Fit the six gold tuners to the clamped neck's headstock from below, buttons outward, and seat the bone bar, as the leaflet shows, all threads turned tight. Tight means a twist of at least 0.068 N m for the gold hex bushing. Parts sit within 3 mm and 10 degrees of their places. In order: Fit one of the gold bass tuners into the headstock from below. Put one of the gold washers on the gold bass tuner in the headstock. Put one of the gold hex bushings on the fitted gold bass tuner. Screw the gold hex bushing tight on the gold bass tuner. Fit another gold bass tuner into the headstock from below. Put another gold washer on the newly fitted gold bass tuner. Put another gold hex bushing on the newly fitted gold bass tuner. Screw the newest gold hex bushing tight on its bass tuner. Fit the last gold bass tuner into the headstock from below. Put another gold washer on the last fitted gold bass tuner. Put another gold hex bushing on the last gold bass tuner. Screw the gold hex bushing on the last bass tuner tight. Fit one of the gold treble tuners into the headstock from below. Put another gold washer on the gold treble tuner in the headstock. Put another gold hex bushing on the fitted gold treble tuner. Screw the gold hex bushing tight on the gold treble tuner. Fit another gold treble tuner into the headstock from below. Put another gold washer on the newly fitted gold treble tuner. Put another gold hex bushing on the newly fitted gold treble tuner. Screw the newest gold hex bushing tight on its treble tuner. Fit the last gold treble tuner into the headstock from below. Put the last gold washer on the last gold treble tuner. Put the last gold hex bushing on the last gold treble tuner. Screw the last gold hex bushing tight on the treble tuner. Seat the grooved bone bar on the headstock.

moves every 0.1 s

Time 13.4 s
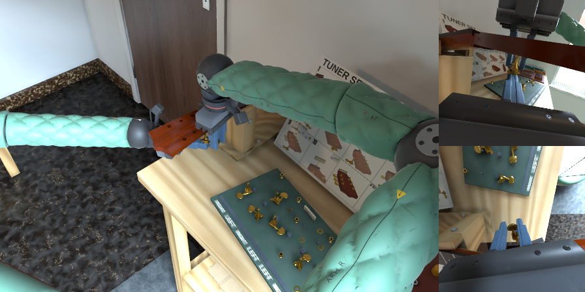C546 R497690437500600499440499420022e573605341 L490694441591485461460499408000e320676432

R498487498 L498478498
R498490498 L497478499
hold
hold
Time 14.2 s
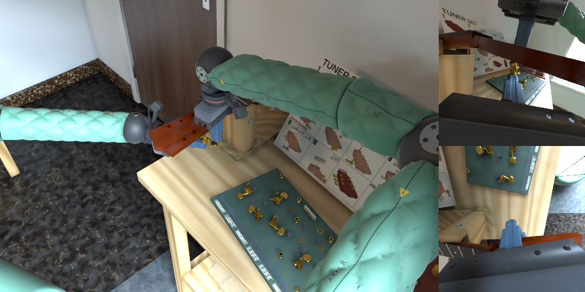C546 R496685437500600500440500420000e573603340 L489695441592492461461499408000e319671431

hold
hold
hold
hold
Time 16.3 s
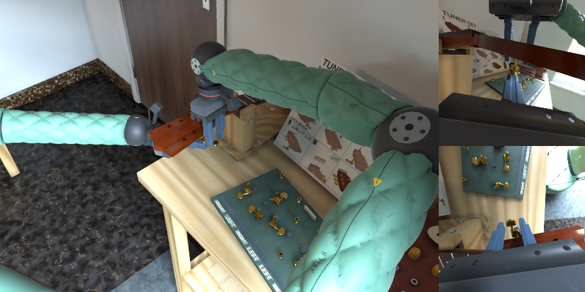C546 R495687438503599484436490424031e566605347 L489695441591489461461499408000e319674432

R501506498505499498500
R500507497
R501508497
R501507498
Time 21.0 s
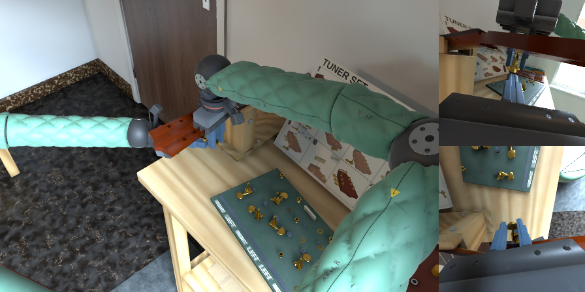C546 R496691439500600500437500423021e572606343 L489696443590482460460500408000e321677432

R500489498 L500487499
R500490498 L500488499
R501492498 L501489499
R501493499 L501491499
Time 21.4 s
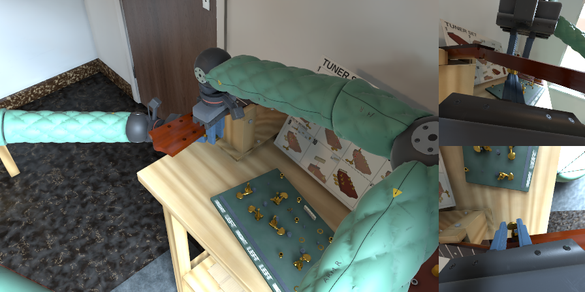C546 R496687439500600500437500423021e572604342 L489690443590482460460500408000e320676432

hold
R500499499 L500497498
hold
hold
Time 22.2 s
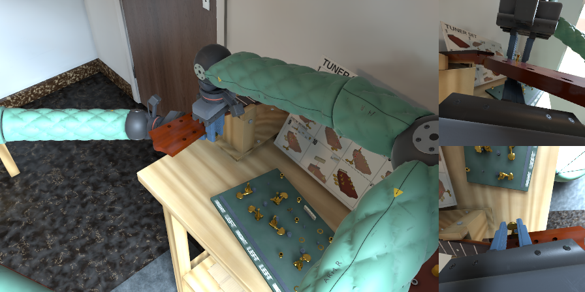C546 R495685439500600500437500423021e572604341 L489688443590482460460500408000e320675432

hold
hold
hold
hold
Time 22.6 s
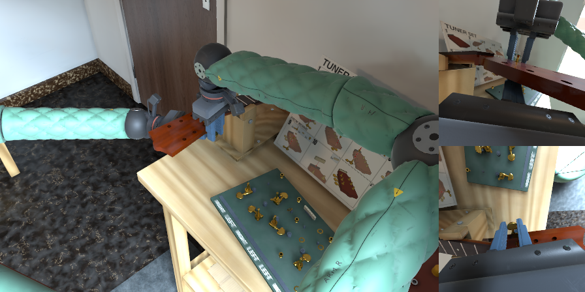C546 R495684439500600500437500422021e572604341 L489688443590483460460500408000e320674432

hold
hold
R501500499501501500510
R501500499501501500504
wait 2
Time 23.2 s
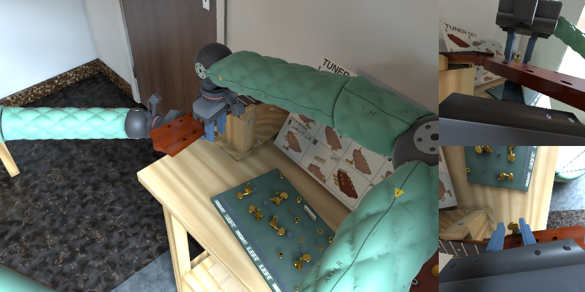C546 R496684439500600500436500423031e572603341 L489688443590484460460500408000e320674432

R500500498500500500500 L500497498
hold
hold
hold
R500499498
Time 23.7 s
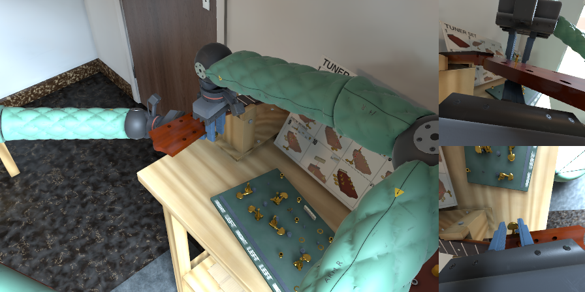C546 R496684439500600500436500423025e572603341 L489688443590483460460500408000e320674432

R500495498e496499503
R500488498
R500481499
R510486490500495500500
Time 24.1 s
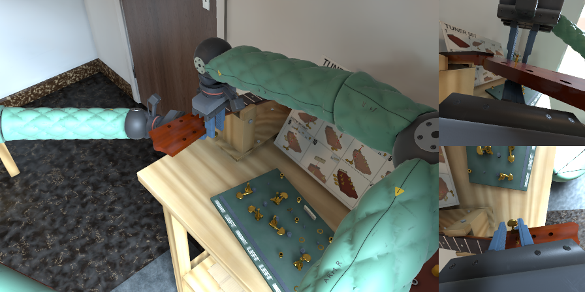C546 R495680439500600500436500423025e571601340 L489688443590483460460500408000e320674432

R526501474500486500500
R539516461500479500500e538516470
R543526457500476500500e542521466
R542529458500475500500e540524466
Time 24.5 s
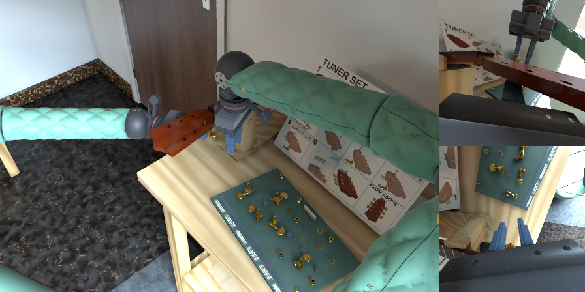C546 R509684426500600500458500409025e585605327 L489688443590483460460500408000e320674432

R541532458500476500500e538527465
R542533458500476500500e537529463
R542534458500476500500e534529462
R542534458500475500500e532529460
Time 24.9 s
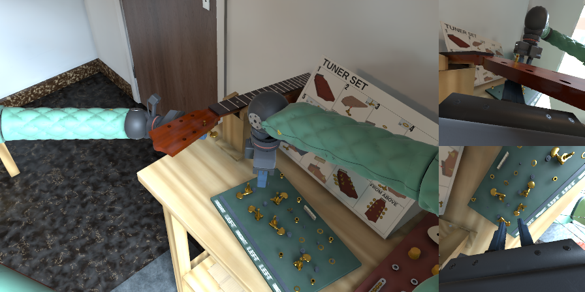C546 R526698410500600501492501400025e600616310 L489688443590483460460500408000e319674432

R540535459499475500500e529529460
R539535461499476500500e525530462
R538536462500477500500e523529460
R531532468500481500500e517523468
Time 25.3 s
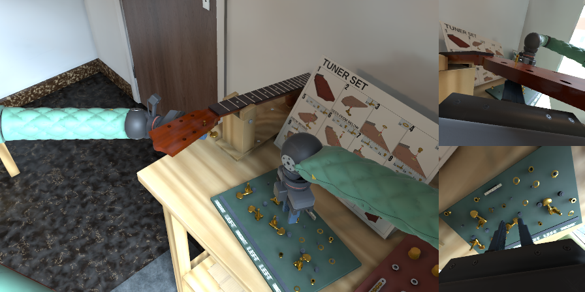C546 R542712394499600500527500404025e612627292 L489688443590483460460500408000e319674432

R520524478500486500500
R510514489500492499500 L500496499
R503507495
L500497499
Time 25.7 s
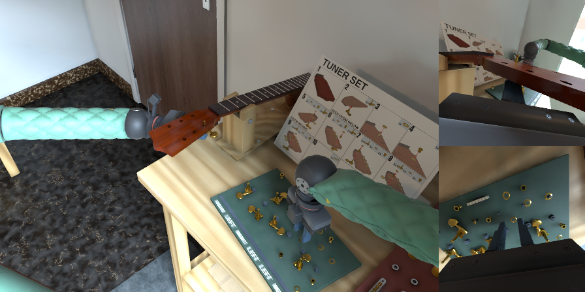C546 R548719388500600500540500408025e615632285 L489688443590484460460500408000e320674432

R500500499
hold
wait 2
R499500500
hold
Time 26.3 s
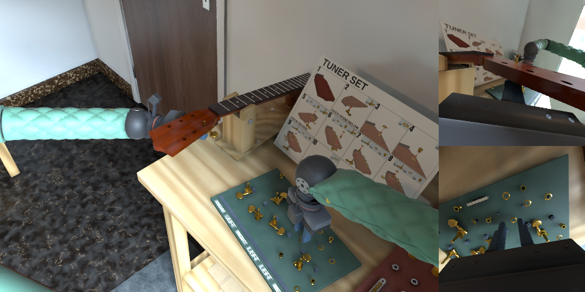C546 R548719388500600500540500408025e615632286 L489688443590483460460500408000e320674432

hold
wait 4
R500502499500500500492
R500504499
R500507498
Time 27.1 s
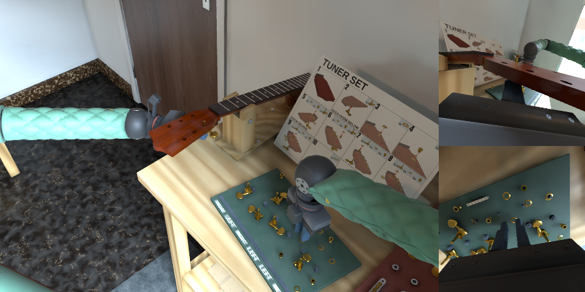C546 R548720388500600500540500408017e615632286 L489688443590483460460500408000e320674432

R500508498
R500508498
R500507499
R500506499
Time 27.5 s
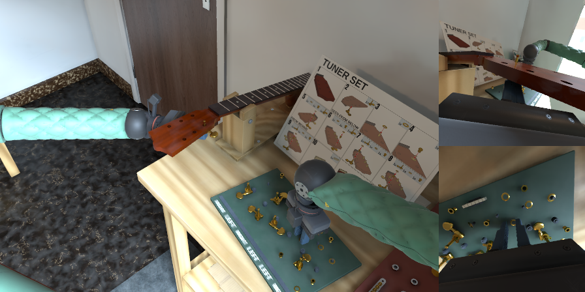C546 R548723388500600500540500408017e615634286 L489688443590483460460500408000e320674432

R500504499 L500496499
hold
hold
L500496498
L500497498
R500502499
hold
hold
R500503498
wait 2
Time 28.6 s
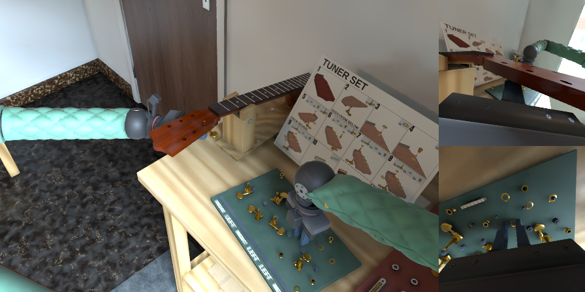C546 R548723388500600500540500408017e615634287 L489688443590483460460500408000e320674432

R500504497
hold
R501504496
hold
R501505496
R501505496
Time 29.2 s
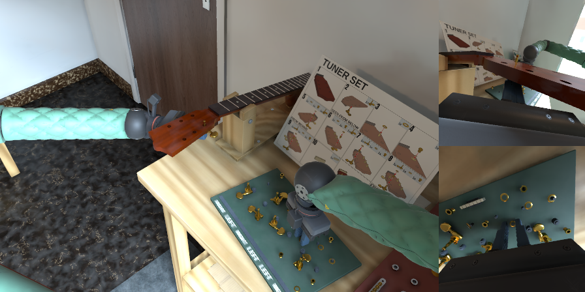C546 R548724387500600500540500408016e615634286 L489688443590483460460500408000e320674432

L501496499
R501505496
R501505496
L500496498
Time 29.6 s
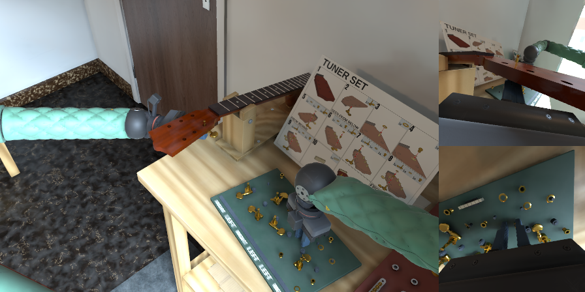C546 R549724387500600500540500408017e616634285 L489688443590483460460500408000e320674432

hold
hold
hold
L500497498
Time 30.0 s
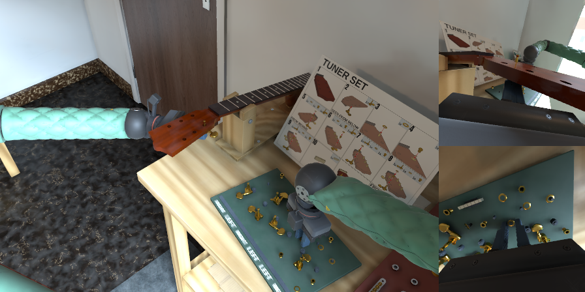C546 R549724387500600500540500408017e616634285 L489688443590484460460500408000e320674432

hold
R500501498
R500499499 L501497499
R500498499
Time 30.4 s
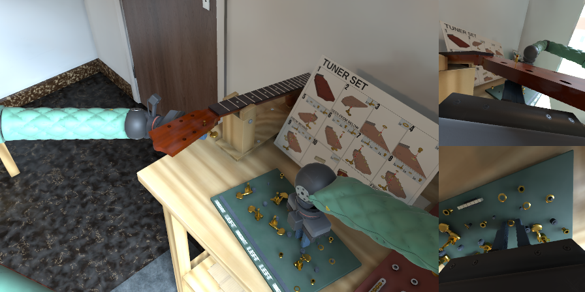C546 R549724387500600500540500408017e616634285 L489688443590483460460500408000e320674432

hold
hold
hold
R500499499
R500498499
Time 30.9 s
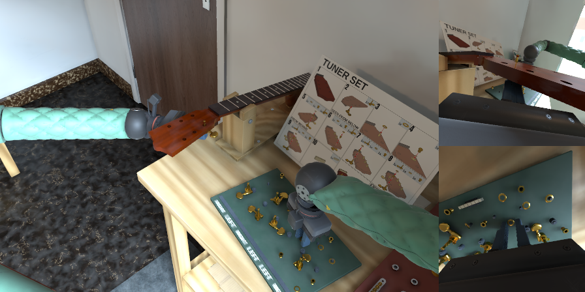C546 R549723387500600500540500408017e616634285 L489688443590483460460500408000e320674432

R500497499
R499497499
R499498499
hold
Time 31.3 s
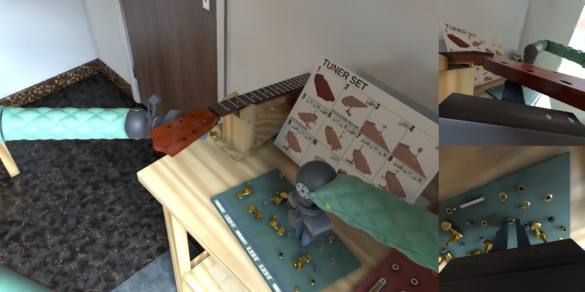C546 R548722387500600500540500408017e616634285 L489688443590483460460500408000e320674432

R500500499
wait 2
R500501501
R500502502
R500504502
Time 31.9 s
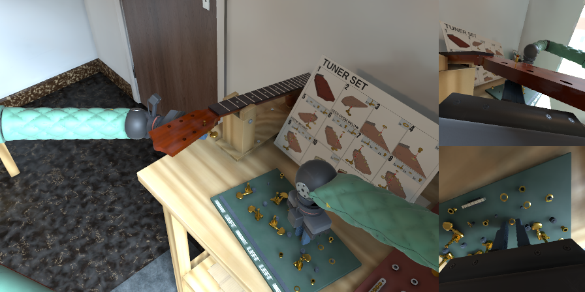C546 R549722387500600500540500408017e615634285 L489688443590483460460500408000e320674432

R500506501e498500507
R500505500
R500503499
R500502499 L500496499
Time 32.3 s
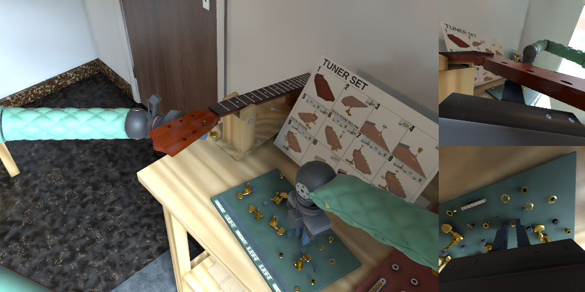C546 R549723388500600500539500408017e615634286 L489688443590483460460500408000e320674432

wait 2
L500496498
hold
L500497498
hold
R500502498
R500503498
R501503497
hold
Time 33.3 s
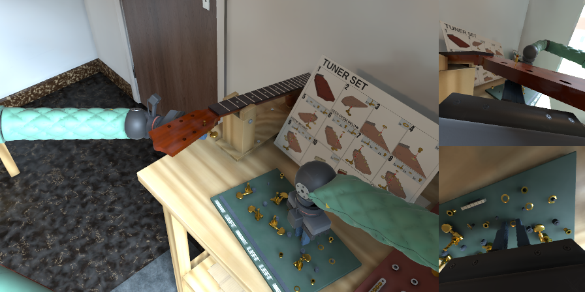C546 R549723388500600500540500408017e615634286 L489688443590483460460500408000e319674432

R501504497
R501504497
R501504496
hold
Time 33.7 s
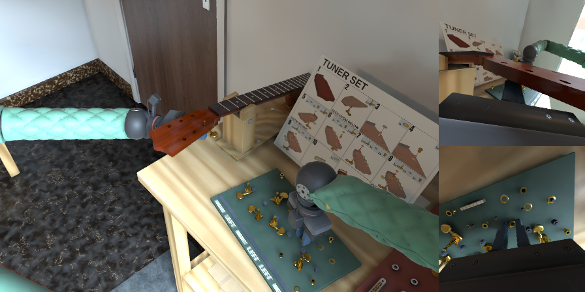C546 R549724387500600500540500408017e615634285 L489688443590483460460500408000e319674432

hold
R501504497
hold
hold
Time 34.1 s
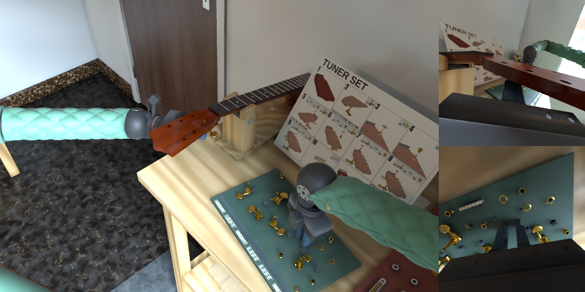C546 R549724387500600500540500408017e615634285 L489688443590483460460500408000e320674432

R500504497
hold
hold
L501496499
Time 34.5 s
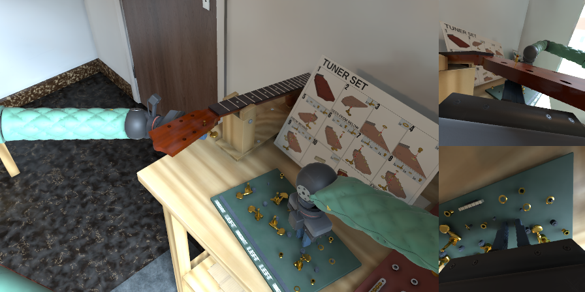C546 R549724387500600500540500408017e615634285 L489688443590483460460500408000e320674432

R500503498
R500500498
R500499499 L500496498
R500498499
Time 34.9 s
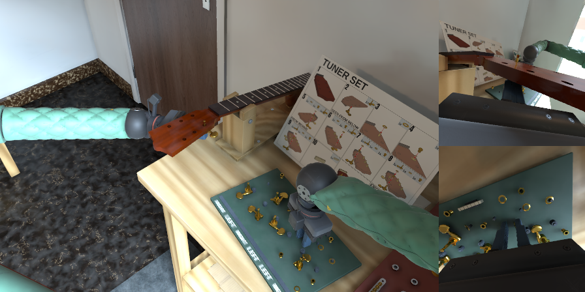C546 R549724387500600500540500408017e615634285 L489688443590484460460500408000e320674432

hold
hold
L500497498
R499500499500500500483
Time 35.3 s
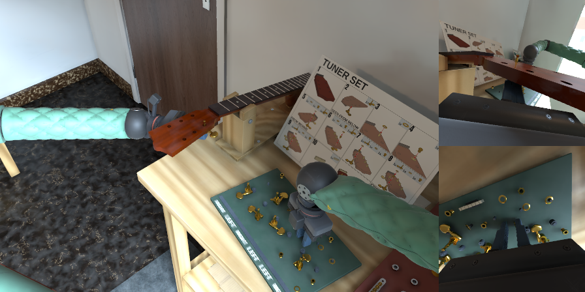C546 R549723387500600500540500408017e615634285 L489688443590484460460500408000e319674432

hold
R500501499 L500497499
hold
hold
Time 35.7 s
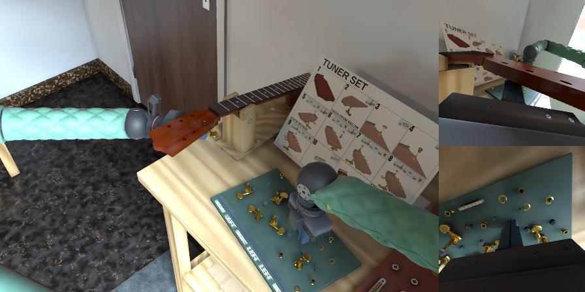C546 R549723387500600500540500408001e615634285 L489688443590484460460500408000e319674432

hold
R500496499
R497492500
R482486503499499500500
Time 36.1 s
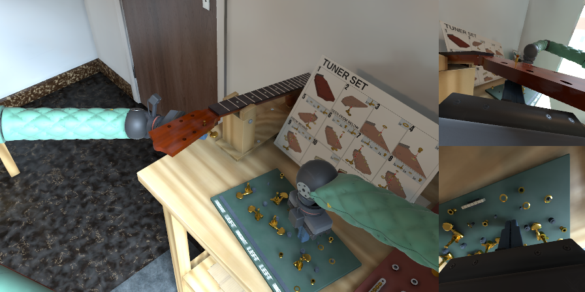C546 R548721387500600500540500408001e615633285 L489688443590483460460500408000e319674432

R465482508498497499500e486484535
R448486514497496498500e478480553
R438493519496496498500e471483566
R433502522496496498500e466490573
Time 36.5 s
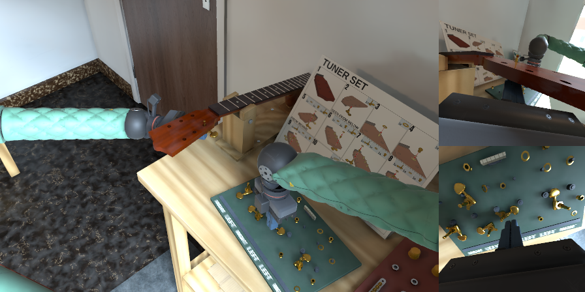C546 R527716394503600495544494411001e608626303 L489688443590483460460500408000e319674432

R437506525496496498500e463496572
R452511522497497499500e468502558
R467513518498498500500e476506542
R485511509499499500500
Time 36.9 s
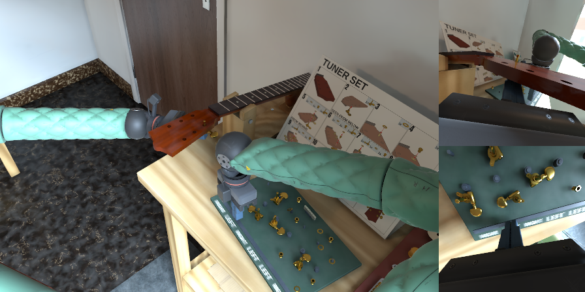C546 R508721403505599490548489413001e595625326 L489688443590483460460500408000e320674432

R496508502500499500500 L501496498
L501496498
R501501499
hold
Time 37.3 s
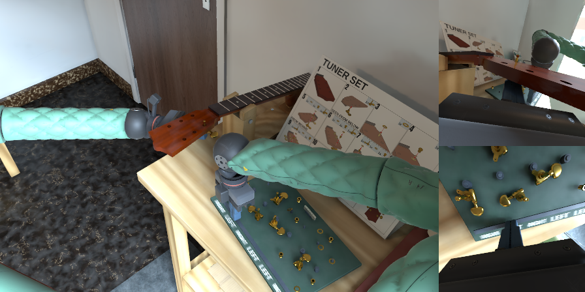C546 R508722403505599490548489413001e594626329 L489688443590484460460500408000e319674432

hold
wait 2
R501501498 L501497498
R501501497
hold
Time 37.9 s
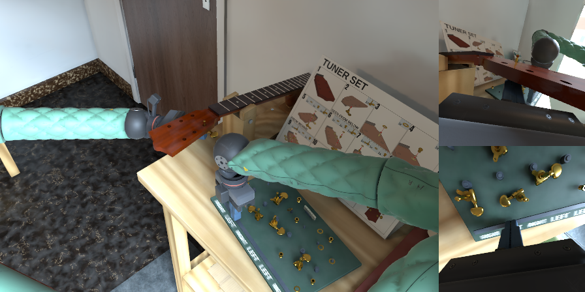C546 R508722403505599490548489413001e594626328 L489688443590483460460500408000e320674432

hold
hold
R500500499500500500533
hold
hold
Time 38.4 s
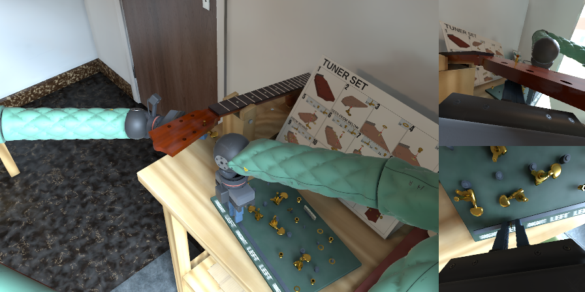C546 R508722403505599490548489413026e594626328 L489688443590483460460500408000e320674432

hold
hold
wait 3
R500499499501503500500
R500499499501508500500
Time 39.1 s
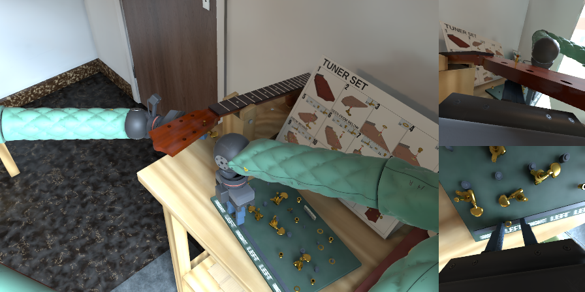C546 R508722403505599491546490412034e594626328 L489688443590483460460500408000e320674432

R500499499502518499500 L500496498
R500499500503531498500e498494500
R499499501505542498500
R499499501505546498500
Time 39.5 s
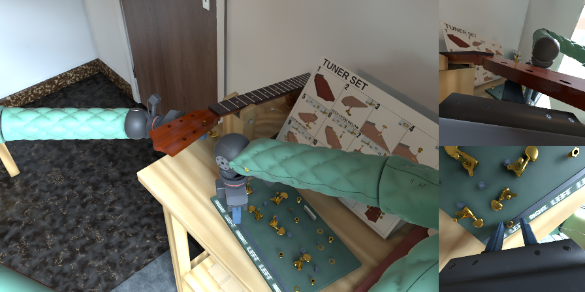C546 R508721404503600494500494400034e594623328 L489688443590483460460500408000e319674432

R500501500504548499500e498492499
R499501500504547500500
R499500501504548500500
R499500500503547500500e497493500 L501497498
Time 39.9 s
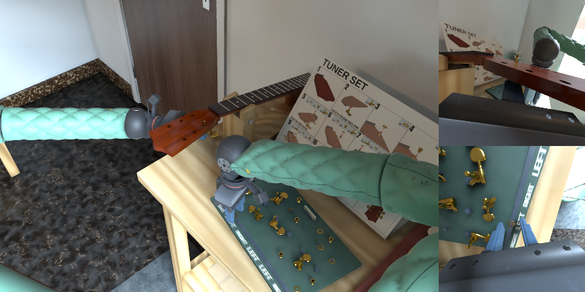C546 R508722405501600498437499422034e593620326 L489688443590484460460500408000e319674432

R499500500503541500500
R499500500502531500500
R500500500502518501500
R501500499501507501500 L501497499
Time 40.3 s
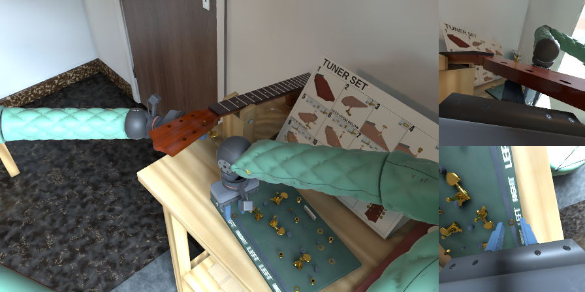C546 R507721405500600500413500450034e592617326 L489688443590483460460500408000e319674432

R501500499500502500500
hold
hold
hold
hold
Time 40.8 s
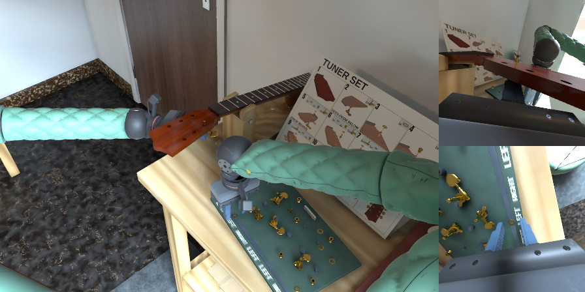C546 R507721405500600500412500452034e592617326 L489688443590483460460500408000e320674432

R500502498500500500488
R500504498
R500505498
R501505499 L500496498
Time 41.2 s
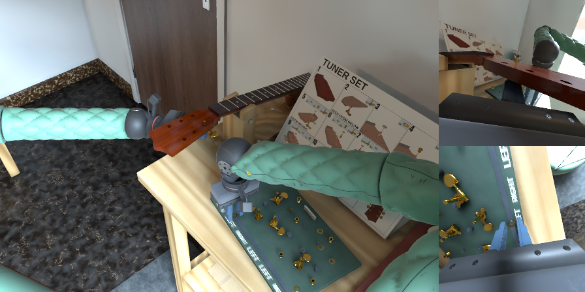C546 R507723405500600500412500452022e592618326 L489688443590483460460500408000e320674432

hold
R500501499
hold
hold
R501500498501500500490
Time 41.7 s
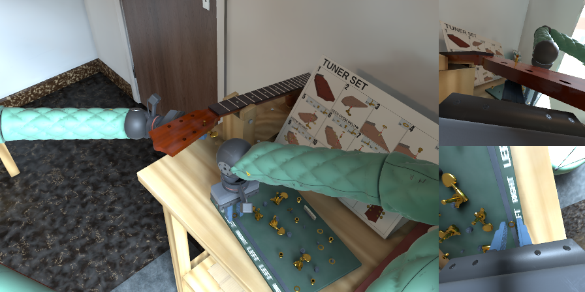C546 R507723405500600500412500452022e592618327 L489688443590484460460500408000e319674431

hold
R500500499 L501497498
hold
hold
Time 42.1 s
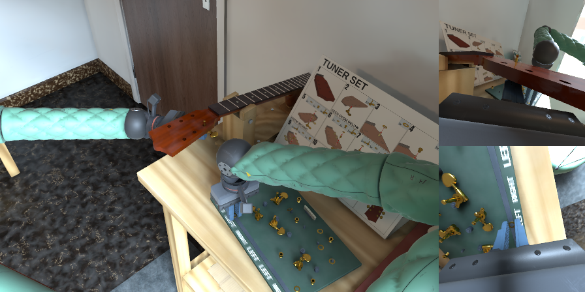C546 R507723405500600500412500452014e592618326 L489688443590483460460500408000e319674432

hold
R501497498
R500492499
R498479504e496492501
R496466511e492486502
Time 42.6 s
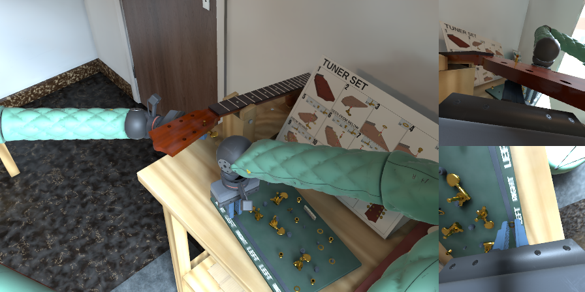C546 R507719406500600500412500452014e592616326 L489688443590483460460500408000e319674432

R492455519e487482506
R489450526e484483510
R487448530e481483514
R486448533e478484517
